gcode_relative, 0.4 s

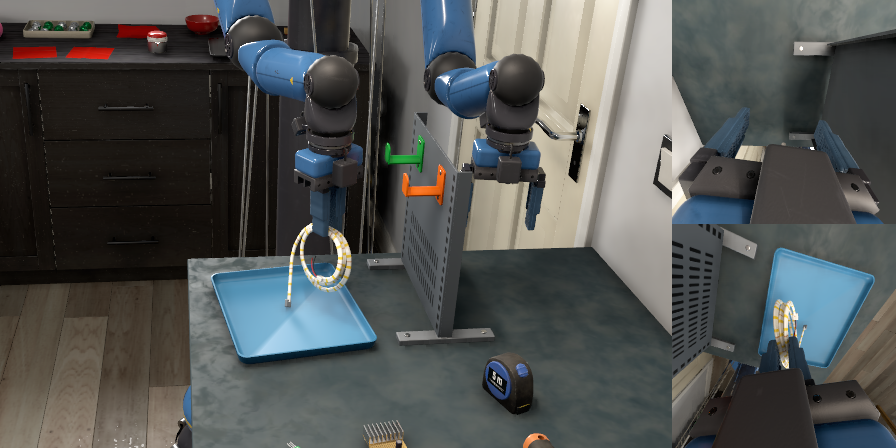R 614 38 150, 2 2 -100, 66 -75 0, 16. L 577 302 157, 0 0 -100, 0 -100 0, 94. Camera 1851 34 749, -90 1 -43, -1 100 5

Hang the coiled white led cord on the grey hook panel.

T1 G91 G1 X25.7 Y20.8 Z54.8 A1.0 B-0.2 C-15.5 S11.6
T2 G91 G1 X0.4 Y17.2 Z0.3
